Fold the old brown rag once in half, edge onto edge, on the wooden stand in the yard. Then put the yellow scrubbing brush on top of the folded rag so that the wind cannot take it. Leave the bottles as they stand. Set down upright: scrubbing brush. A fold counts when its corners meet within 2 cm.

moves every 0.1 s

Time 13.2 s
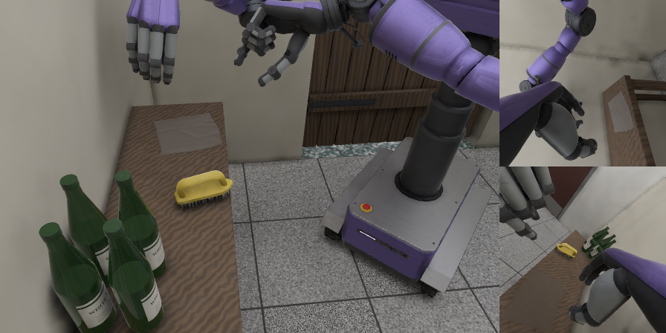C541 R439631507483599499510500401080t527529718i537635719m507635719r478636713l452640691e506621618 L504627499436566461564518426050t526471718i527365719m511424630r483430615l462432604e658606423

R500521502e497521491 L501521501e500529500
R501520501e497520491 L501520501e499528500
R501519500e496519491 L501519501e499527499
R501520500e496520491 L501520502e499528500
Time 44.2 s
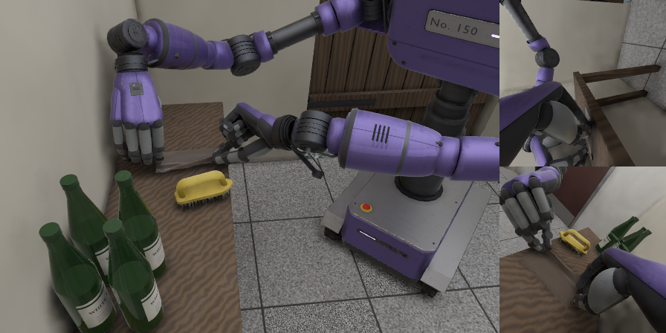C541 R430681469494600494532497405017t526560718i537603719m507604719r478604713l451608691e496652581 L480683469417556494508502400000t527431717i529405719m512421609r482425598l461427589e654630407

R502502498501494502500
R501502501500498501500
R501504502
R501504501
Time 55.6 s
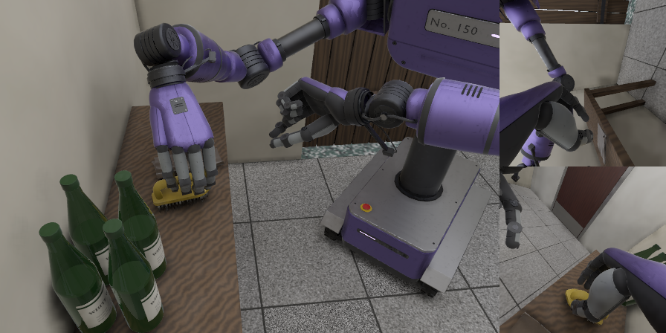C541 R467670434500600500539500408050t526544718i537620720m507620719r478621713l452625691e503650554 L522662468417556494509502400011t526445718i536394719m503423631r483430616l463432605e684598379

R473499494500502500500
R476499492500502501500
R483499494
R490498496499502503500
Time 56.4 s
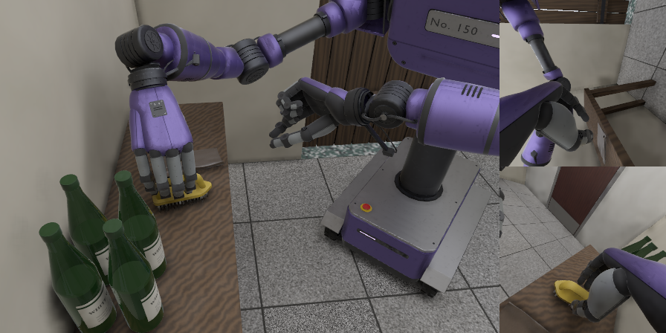C541 R457670431500600500537500407050t526544718i537620720m507620719r478621713l452625691e502643550 L522662468417556494509502400011t526445718i536394719m503423631r483430616l463432605e684598379

Rt500505500i500495500m500496500r500496500l500496500
Ri500494500m500495500r500495500l500490500
Rt500505500i500494500m500495500r500495500l500495500
Rt500504500i500494500m500495500r500495500l500495500
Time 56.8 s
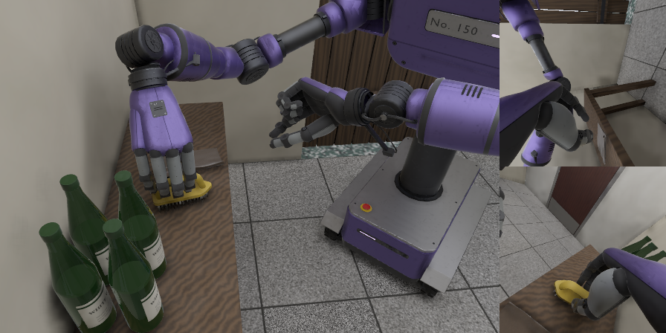C541 R457670431500600500537500407039t526549718i537613720m507615719r478615713l451618691e502643550 L522662468417556494509502400011t526445718i536394719m503423631r483430616l463432605e684598379

Rt500504500m500495500r500495500l500497500
Rt500504500
Ri500498499m500499499
Rt500507498i500496498m500498499
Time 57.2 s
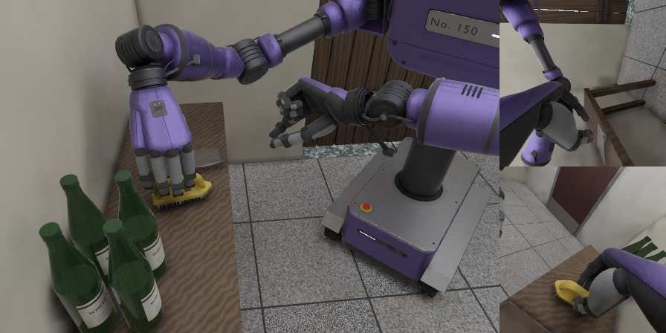C541 R457670431500600500537500407031t526553718i537609719m507610719r478611713l451614691e502643550 L522662468417556494509502400011t526445718i536394719m503423631r483430616l463432605e684598379

Rt500504500i500495500m500496500r500496500l501496500
Rt500504501i500497501r500495500l501495500
Rt500496501i500503501m500496501r500495500l500495500
Rm500495500r500495500l500495500
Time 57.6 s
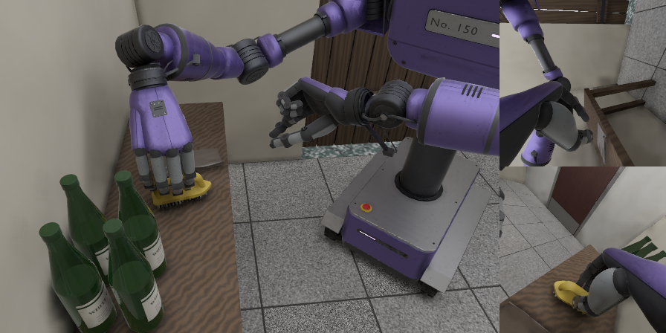C541 R457670431500600500537500407026t526555718i537608720m507606720r478606713l452609691e502643550 L522662468417556494509502400011t526445718i536394719m503423631r483430616l463432605e684598379

Rt500506498i500496499m500499499r500494500l500495500
Rt501518496i500489498m500498499
Rt502528493i499484496m500496498
Rt502528491i499484495m500493497r500495498
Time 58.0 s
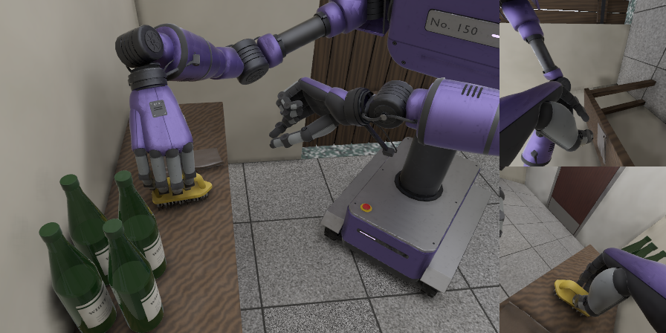C541 R457670431500600500537500407020t527559717i537606720m507605719r478602713l452605691e502643550 L522662468417556494509502400011t526445718i536394719m503423631r483430616l463432605e684598379

R501498500l500499500
R501494500i499483495m501493497
R501489501
R501480501i499482494
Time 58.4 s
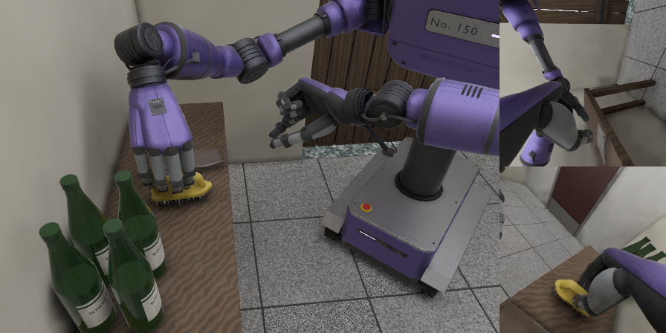C541 R457668431500600500537500407019t528559717i536606720m507604718r478601712l452604691e502642549 L521662468417556494509502400011t526445718i536394719m503423631r483430616l463432605e684598379

R501475501
R501477500
R502485501
R501493501t500526491
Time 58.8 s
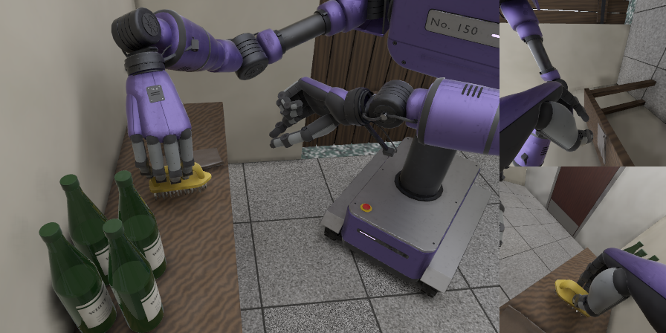C541 R457660431500600500537500407019t528559717i536606720m507604718r478601712l452604691e501637548 L522662468417556494509502400011t526445718i536394719m503423631r483430616l463432605e684598379

hold
hold
hold
R501497506
R500495513
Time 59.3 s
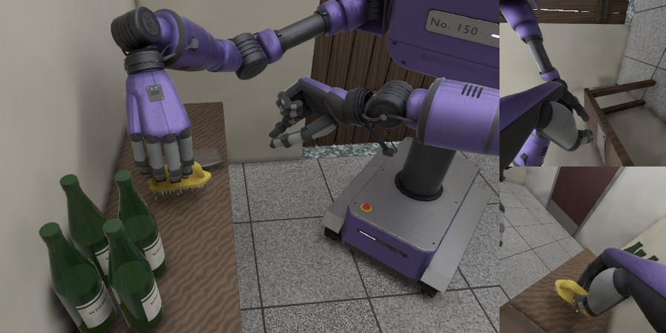C541 R457660431500600500537500407019t527559717i536606720m507604718r478601712l452604691e501637548 L522662468417556494509502400011t526445718i536394719m503423631r483430616l463432605e684598379

R498492526
R497491537500501499500
R497493547
R496496553500501498500
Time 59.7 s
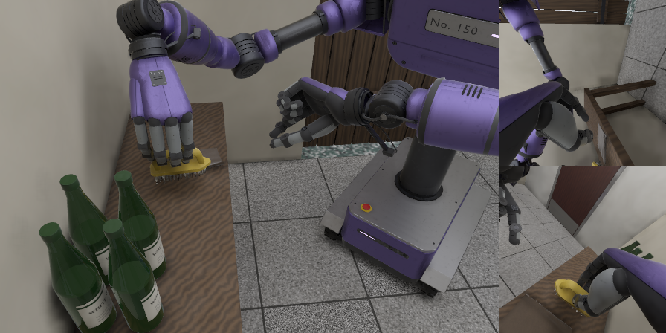C541 R456657443498600500536500407019t527559717i536605720m507604718r478601712l452604691e498642560 L522662468417556494508502400011t526445718i536394719m503423631r483430616l463432605e684599379

R495500554501501498500
R495504552502501498500
R496512541502501497500t499526492m500494498
R497519530
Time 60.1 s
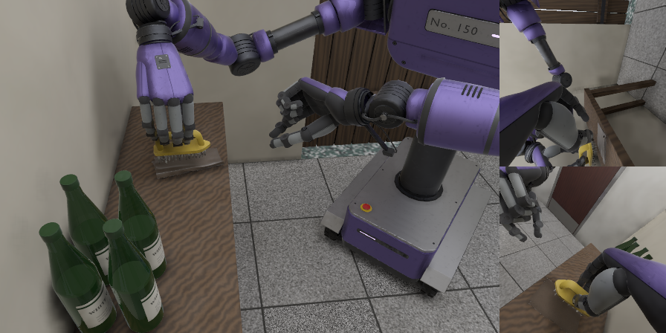C541 R454658464497600498534499406019t527559717i536605720m507604718r478601712l452604691e496650578 L522662468417556494509502400011t526445718i536394719m503423631r483430616l463432605e684599379

R498522518
R500520509
R500514504
R501509502
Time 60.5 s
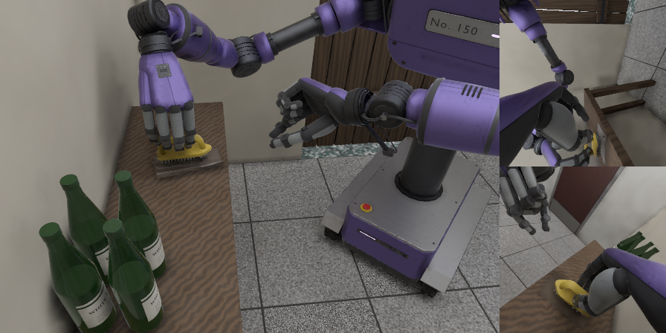C541 R453668471500600499534499406020t527559717i536605720m507604719r478601712l452604691e497654583 L522662468417556494509502400011t526445718i536394719m503423631r483430616l463432605e684599379

R501505501
hold
R501500501
hold
hold
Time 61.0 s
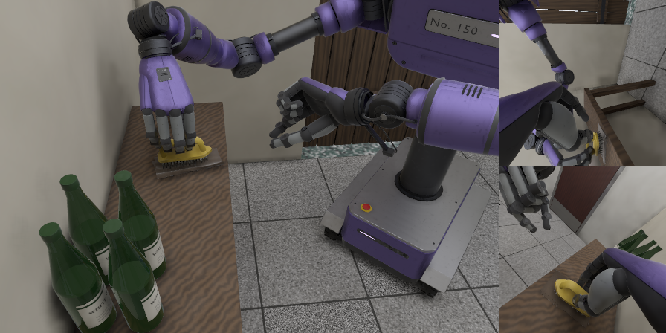C541 R453669471500600500534500406020t527559717i536605720m507604719r478601712l452604691e497655583 L522662468417556494509502400011t526445718i536394719m503423631r483430616l463432605e684598379

Rt499514496i500491497m500497499r501498499
Rt500499500i500499500m500499500r500499500
Rt500499500i500502500m500502500r500502500l500502500
Rt500498500i500503500m500503500r500503500l500503500
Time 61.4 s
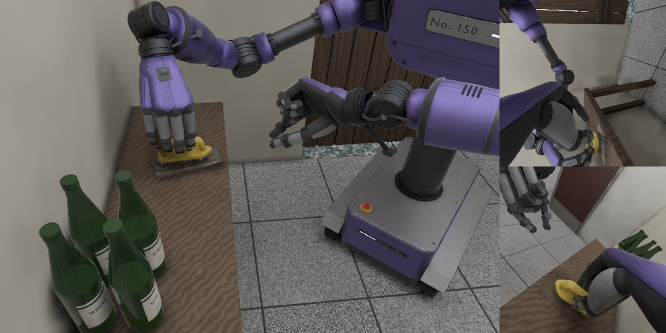C541 R453669471500600500534500406024t527556718i536607720m507605719r478602713l452605691e497655583 L522662468417556494509502400011t526445718i536394719m503423631r483430616l463432605e684598379

R500500501t500497500i500504500m500504500r500505500l500505500
Rt500494500i500506500m500507500r500511500l500511500
Rt499495500l500510500
hold
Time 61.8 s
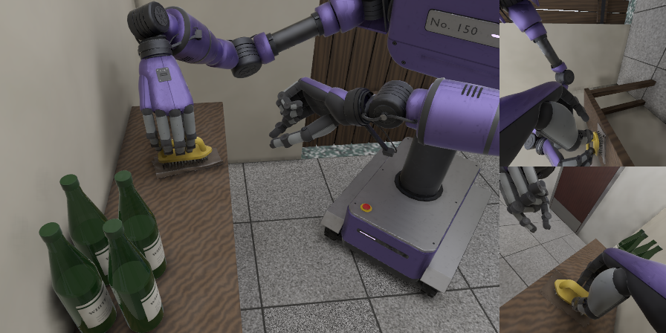C541 R453670471500600500534500406036t527551718i536613720m507612719r478613713l452616691e497655583 L522662468417556494509502400011t526445718i536394719m503423631r483430616l463432605e684598379

Rl500503500
hold
R501497500t500496500i500503500m500504501r500504500l500505500
R501494500l500504500
R501488501t500494500i500506500m500507500r500507500l500506500
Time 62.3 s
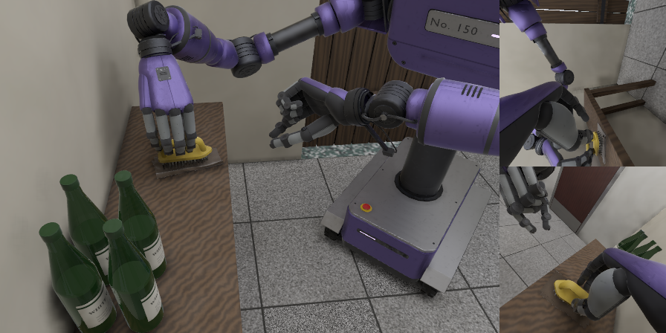C541 R453668471500600500534500406043t526547718i536616720m507616720r478617713l452621691e497655583 L522662468417556494509502400011t526445718i536394719m503423631r483430616l463432605e684598379

R501480501
R502472501
R504466501
R507463501e492476491
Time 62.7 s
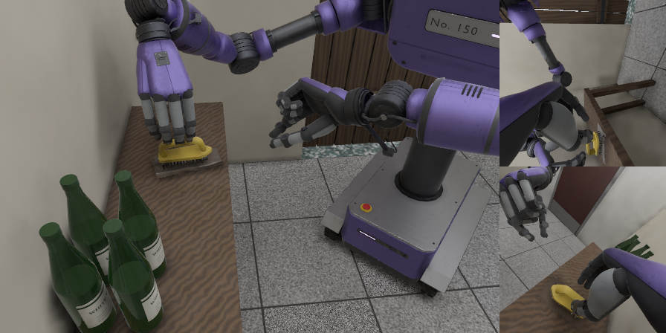C541 R454659471500600500534500406050t526544718i536620720m507620719r478621713l452624691e496650580 L522662468417556494509502400011t526445718i536394719m503423631r483430616l463432605e684598379

R511462501e490472498
R516463502e491473502
R521465503e493477505
R523469504e496485501
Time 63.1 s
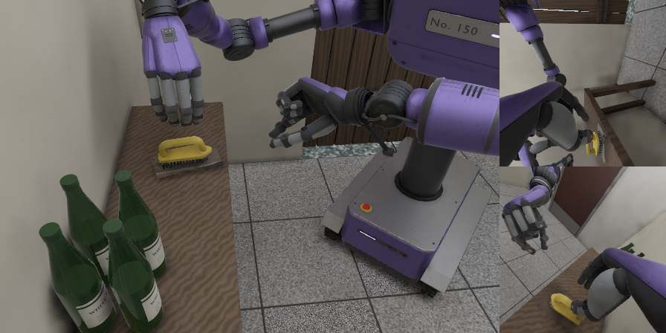C541 R461642472499600501534501406050t526544718i536620720m507620719r478621713l452624691e491638584 L522662468417556494509502400011t526445718i536394719m503423631r483430616l463432605e684598379

R523474503e498490498
R520481502499500499500e498491499
R513487502e497490500
R507492502e499495497
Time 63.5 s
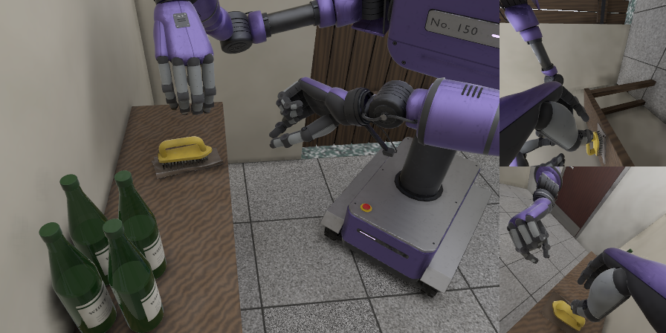C541 R468635472498600501533501406050t526544718i536620720m507620719r478621713l452624691e490633588 L522662468417556494509502400011t526445718i536394719m503423631r483430616l463432605e684599379

Re500498494
hold
hold
hold
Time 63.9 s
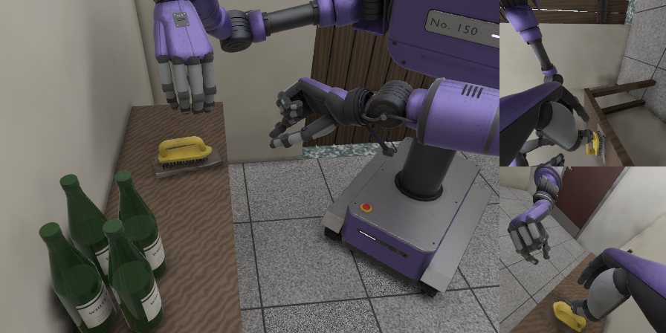C541 R468634473500600500534500406050t526544718i536620720m507620719r478621713l452624691e490632588 L522662468417556494509502400011t526445718i536394719m503423631r483430616l463432605e684599379

R501499501
hold
hold
hold
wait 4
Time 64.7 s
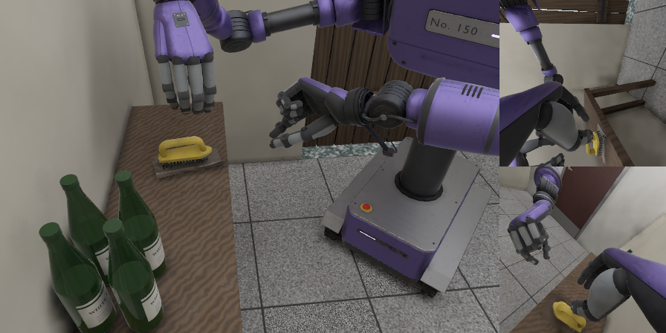C541 R468635473500600500534500406050t526544718i536620720m507620719r478621713l452624691e490632589 L522662468417556494509502400011t526445718i536394719m503423631r483430616l463432605e684598379

hold
hold
hold
hold
